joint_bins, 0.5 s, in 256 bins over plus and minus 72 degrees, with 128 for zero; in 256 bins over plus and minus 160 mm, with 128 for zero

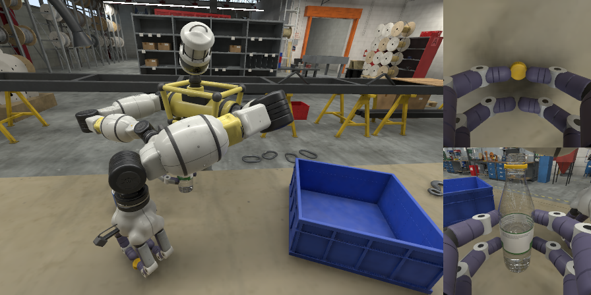R joints 86 14 -86 113 29 -28 148, 580 344 189, 25 95 -18, 97 -26 0, 51, tips 29 -39 234, 29 38 234, -29 39 234, -29 -41 235. L joints -61 147 52 76 -62 76 -64, 835 395 7, 0 0 -100, -10 -99 0, 23, tips 29 26 211, 29 -22 211, -29 -14 208, -29 14 208. Torso joints 437. Camera 1066 813 631, -76 -47 -45, -54 84 3

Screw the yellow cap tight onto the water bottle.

128 128 128 128 128 128 128 46 128 128 128 128 128 128 128 128 128 128 128 128 129 128 128 128 129 129 128 10 128 127 128 128 129 127 128 129 129 128 127 129 128
